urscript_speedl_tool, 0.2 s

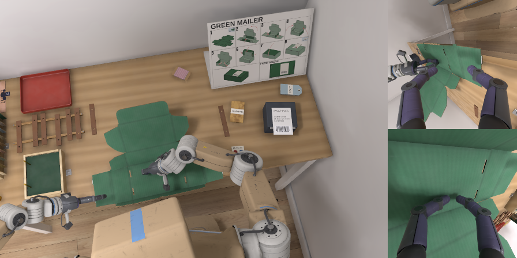R -165 1416 342, -44 90 5, -88 -42 -21, 11, tips 0 -13 145, 0 15 147. L -354 1365 234, 70 65 30, -69 72 6, 60, tips 0 39 146, 0 -38 146. Base. Camera 1438, 0 94 35, 100 0 0

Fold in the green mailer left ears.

speedl(in_tool([0.000, 0.000, 0.000, 0.00, 0.00, 0.00]), a=5) # right
rq_move(188) # right
set_thumb([0.000, 0.000, 0.000]) # right
set_index([0.000, 0.000, 0.000]) # right
speedl(in_tool([-0.045, 0.004, 0.001, 0.12, 0.09, -1.30]), a=5) # left
rq_move(133) # left
set_thumb([0.000, 0.000, 0.000]) # left
set_index([0.000, 0.000, 0.000]) # left
set_base([0.000, 0.000, 0.00])
